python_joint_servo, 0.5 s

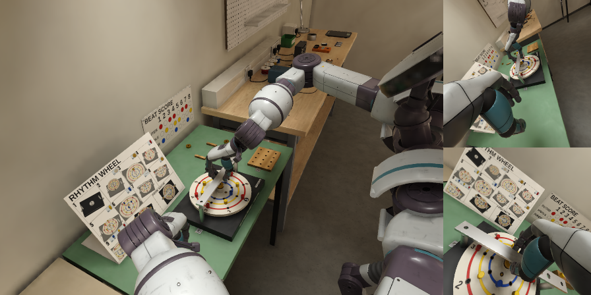R joints 117 34 -102 119 47 -80 92, 676 -5 141, 0 -1 -100, 100 -1 0, 24, tips 22 36 153, 33 80 154, 9 81 154. L joints 96 83 -69 112 112 -62 -43, 598 388 215, 1 0 -100, -42 91 0, 42, tips 22 -27 153, 34 -89 154, 9 -89 154. Torso joints 445. Base. Camera 246 748 923, 39 -70 -60, -89 -46 -4
right.servo_j([2.044, 0.597, -1.772, 2.072, 0.824, -1.393, 1.604])
right.gripper.move(0.024)
right.move_thumb(0.022, 0.036, 0.153)
right.move_index(0.033, 0.080, 0.154)
right.move_middle(0.009, 0.081, 0.154)
left.servo_j([1.675, 1.445, -1.202, 1.954, 1.949, -1.085, -0.744])
left.gripper.move(0.042)
left.move_thumb(0.022, -0.027, 0.153)
left.move_index(0.034, -0.089, 0.154)
left.move_middle(0.009, -0.089, 0.154)
torso.move(0.445)
base.move(0.000, 0.000, 0.000)

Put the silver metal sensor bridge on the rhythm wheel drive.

right.servo_j([2.039, 0.595, -1.765, 2.067, 0.825, -1.393, 1.618])
right.gripper.move(0.009)
right.move_thumb(0.025, 0.065, 0.142)
right.move_index(0.031, 0.064, 0.149)
right.move_middle(0.008, 0.066, 0.148)
left.move_thumb(0.022, -0.026, 0.153)
left.move_middle(0.009, -0.090, 0.154)
